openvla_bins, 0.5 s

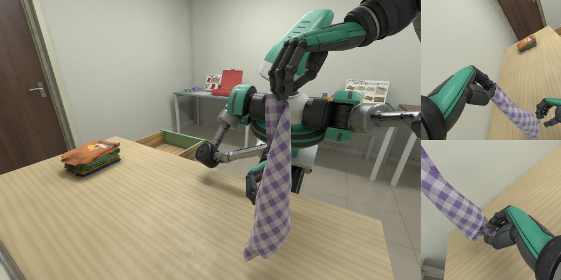R 157 161 527, 12 72 -68, -99 6 -12, 16, tips 15 31 125, 21 63 125, 4 62 125, -13 63 122, -28 65 109. L 141 -88 370, -32 86 41, 94 35 0, 0, tips 16 -49 120, 21 -56 125, 4 -55 125, -13 -51 121, -27 -53 109. Base. Camera 1286, -1 -92 -38

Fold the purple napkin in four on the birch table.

136 134 115 134 125 127 42 128 128 128 128 128 128 128 128 128 128 128 128 128 128 128 128 128 128 128 128 128 0 128 128 128 128 128 128 128 128 128 128 128 128 128 128 128 128 128 128
